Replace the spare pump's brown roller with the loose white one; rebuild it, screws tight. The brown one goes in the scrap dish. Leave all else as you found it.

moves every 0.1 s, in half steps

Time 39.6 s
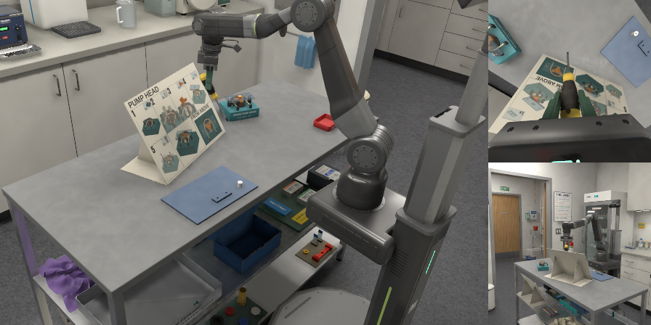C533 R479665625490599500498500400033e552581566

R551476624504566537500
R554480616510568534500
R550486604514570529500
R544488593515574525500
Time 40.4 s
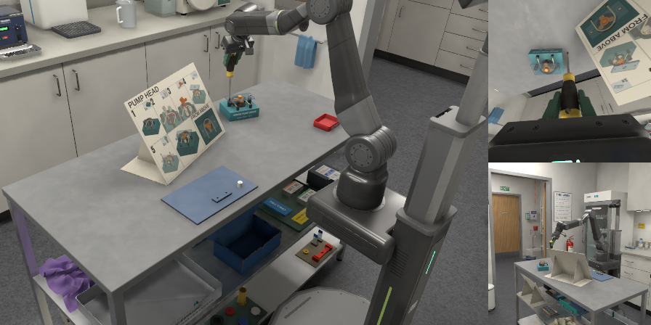C533 R496660667480588542409499458033e564578573

R510492575510586501500
R507494575508588500500
R505494573508588500500
R505496568507582498500
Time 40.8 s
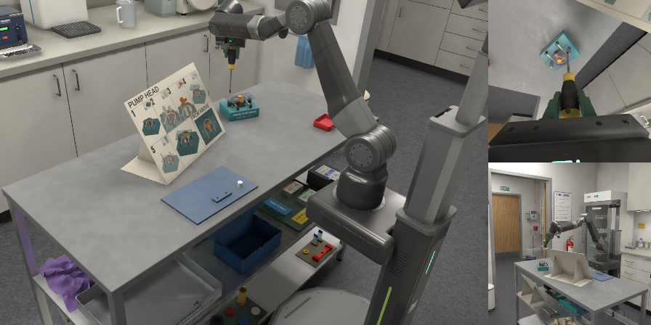C533 R498659683511586550402500521033e552589583

R503510544504554498500
R502522518503524500500
R503514503
hold
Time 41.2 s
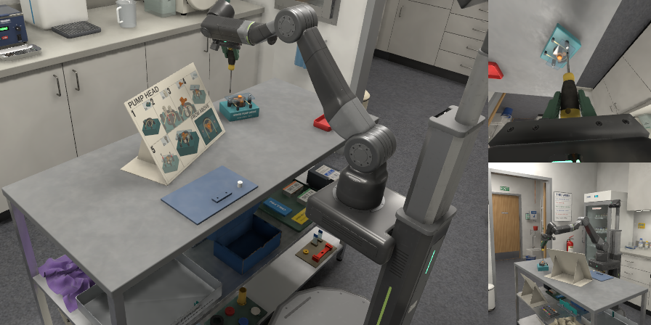C533 R498662688520585549407500538033e545597590

R501500499500500500500
hold
R500500497
R498510496
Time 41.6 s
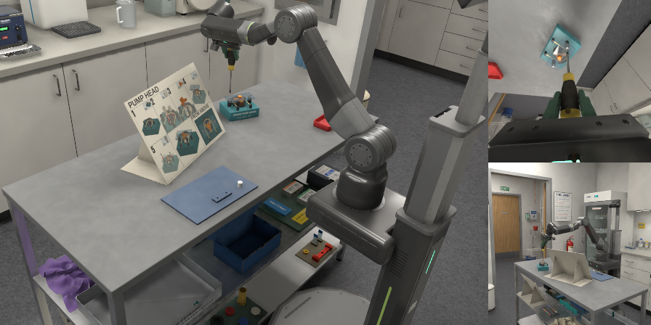C533 R498663688520585549408500538033e545598590

R498520496500500497500
R500520497
R500516497
R503512497
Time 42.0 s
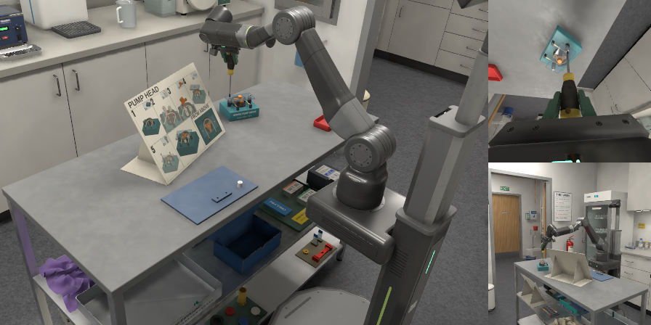C533 R497667687521585548408501538033e544599591

R503510497
R501506499
hold
hold
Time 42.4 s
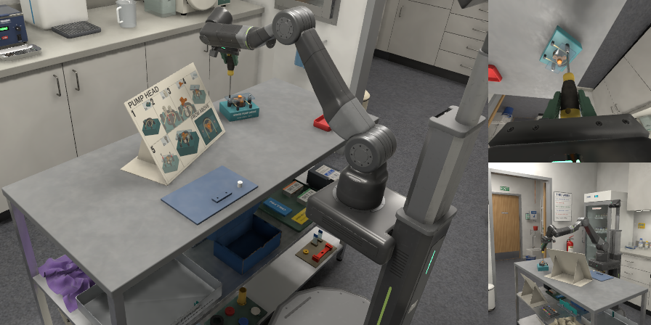C533 R497668687521585549408501538033e543599591

R501504499499470501500
R501504499499438501500
R503504497499426501500
R501504499497426497500
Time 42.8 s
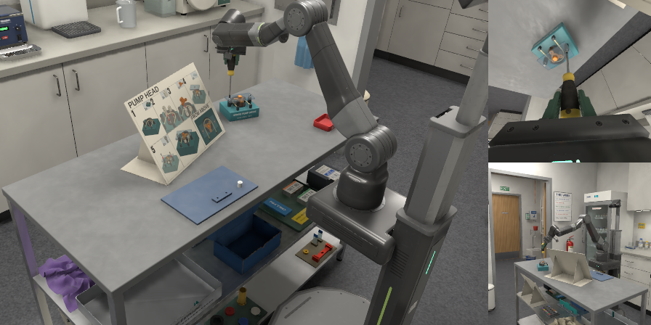C533 R497668687501584554400499503033e551591587

R499504499497426497500
R501504499497428497500
R501502496498428496500
R503502497500426497500
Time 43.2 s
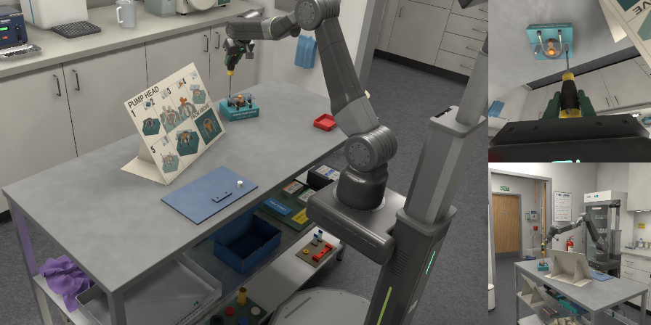C533 R496668687471585545416500445033e558587587

R503502497500426497500
R503502497500426497500
R501502496501426496500
R501502496501426496500
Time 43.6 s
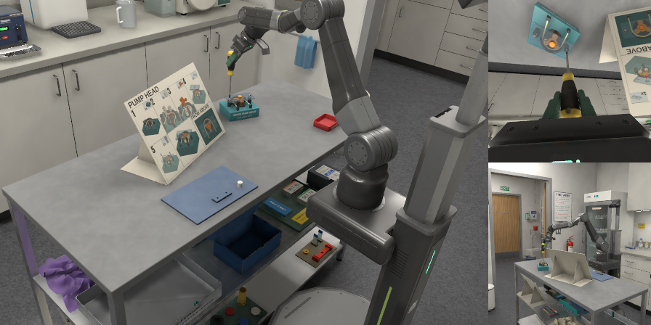C533 R496668687452585522457500410033e563588593

R500502497503424497500
R501502499501424499500
R501502499503426500500
R501502496503432500500
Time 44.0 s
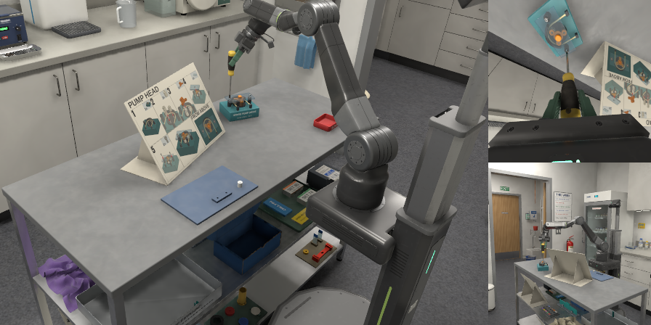C533 R497668687447585497504499400032e563596604

R501502496503456500500
R500502497
hold
R499502499503500500500
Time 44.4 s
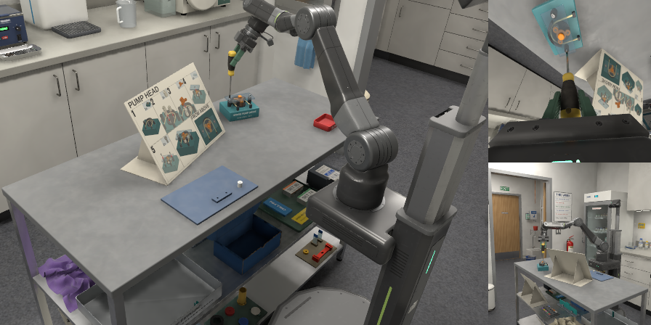C533 R497668686449585487523500403032e562601608

R500500500
R500484500
R501468501503504500500
R509462503503524500500
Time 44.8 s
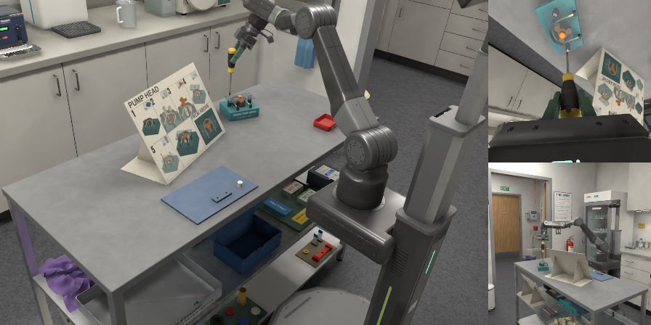C533 R497664687448585490520501402032e562600608

R516474504500548500500
R523486508500570500500
R527494512500582500500
R529498513500588500500
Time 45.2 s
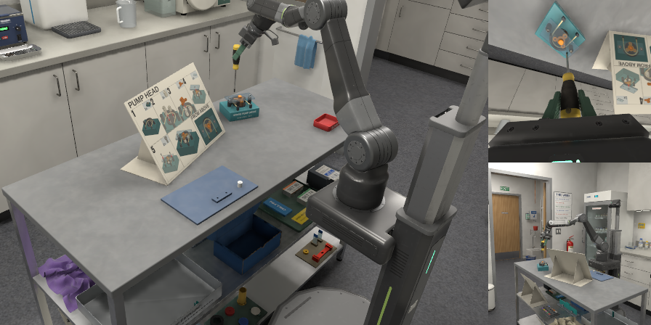C533 R502662690450585517468500405032e567589598

R530500514501588499500
R530498514501588499500
R530498514500590500500
R529498513500590500500
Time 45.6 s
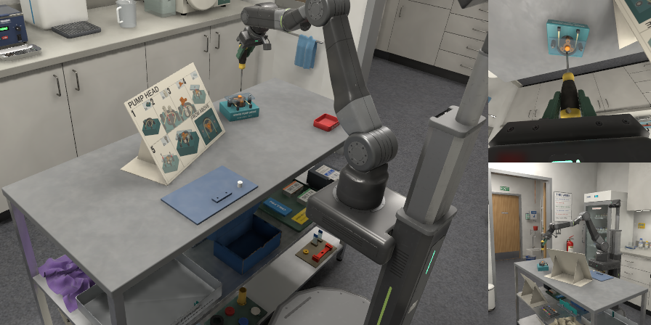C533 R508662693468585541421500438032e566584589

R529498513501590499500
R532500513501590499500
R532500513501590499500
R532498513500588500500
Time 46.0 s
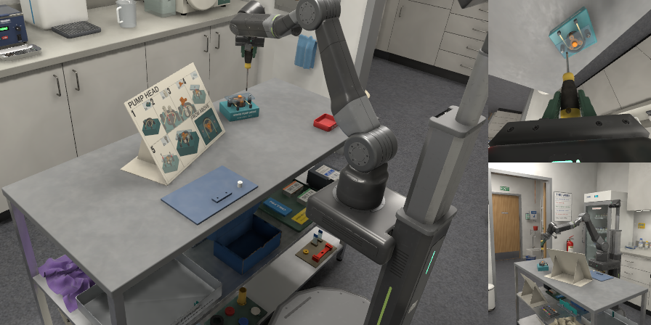C533 R515662696505585552400501508032e560587590

R530498512500584500500
R524498509501566499500
R517500505501542499500
R508498500500522500500
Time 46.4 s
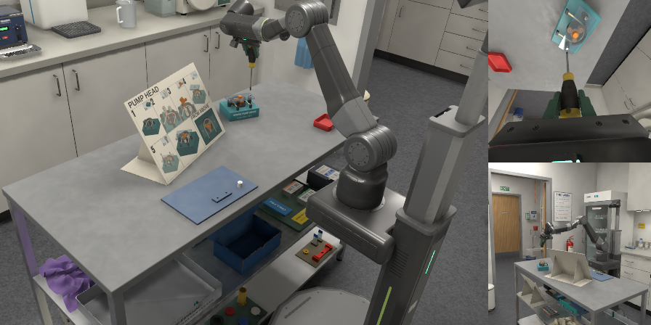C533 R519663698526585546412501548032e553595595

hold
hold
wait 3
R501500496
hold
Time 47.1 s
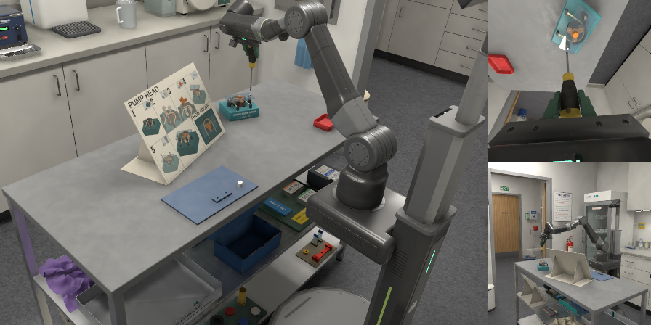C533 R519663698527585545413501550032e553596596

hold
hold
R501508499501500501500
R501518499503500503500
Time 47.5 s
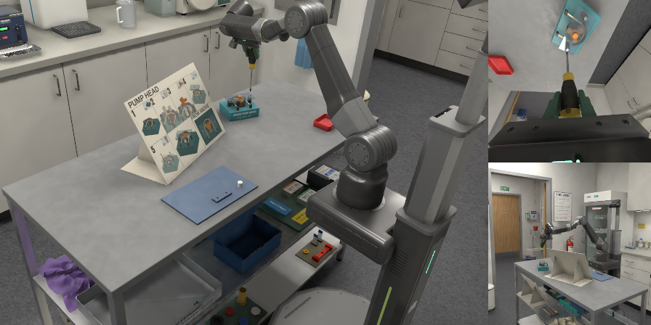C533 R519664698526585545413500549032e553596596

R501518499
R501514499
R501512499
R501512499
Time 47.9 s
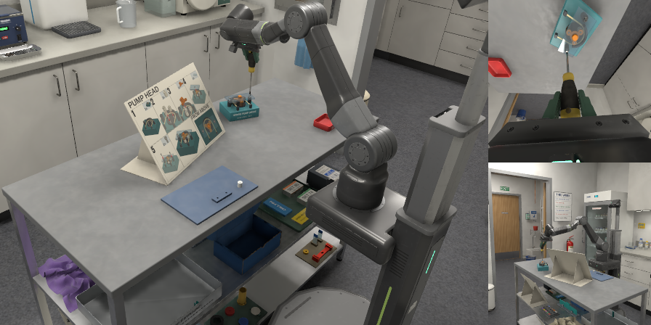C533 R519668698526585546413499550032e553596596

hold
hold
R501504499500468500500
R499504499500438500500
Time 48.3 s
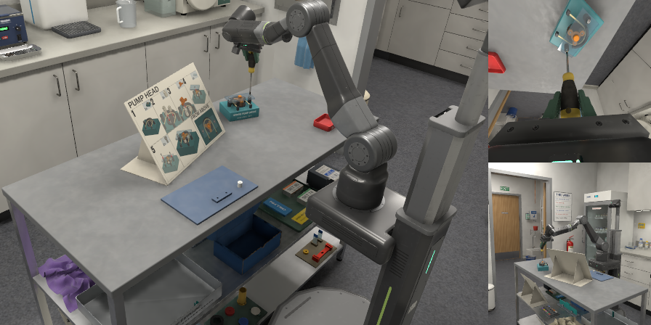C533 R519668698518584550406499535033e554594595

R501504499499426501500
R499504499497426500500
R499504499497428497500
R497504497499428499500
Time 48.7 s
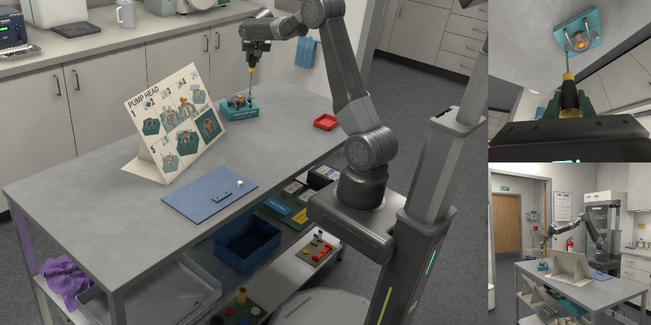C533 R519668698493585553401499488032e563587591

R500504497499426499500
R500502497499426499500
R500502497500426497500
R498502496500426497500
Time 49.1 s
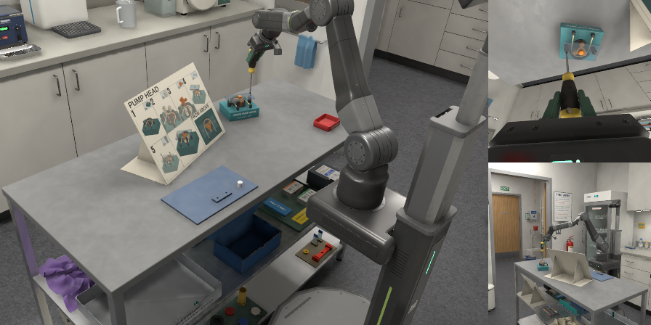C533 R518668698466585541421499438032e570585593

R500502494500426497500
R501502496501426499500
R501502496501426499500
R500502497501426499500
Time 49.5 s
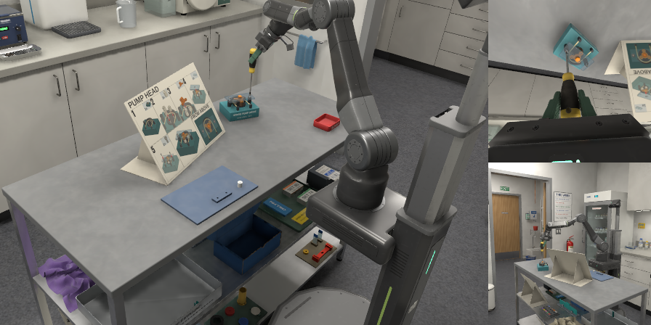C533 R518668698449585514471499404032e573590602

R498502496501424499500
R498502496501430499500
R500502494503456500500
R501502496
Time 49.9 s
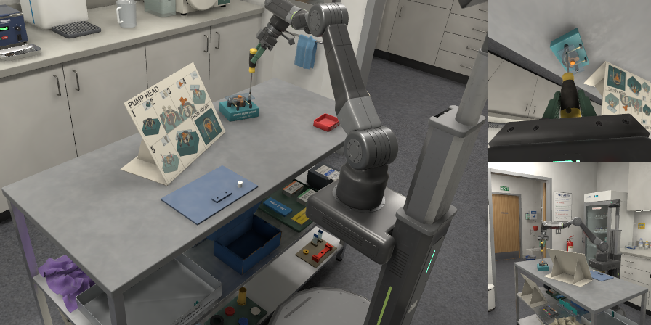C533 R518668697447585493511499401032e572599612

hold
R499502499
R499500499
R499484499
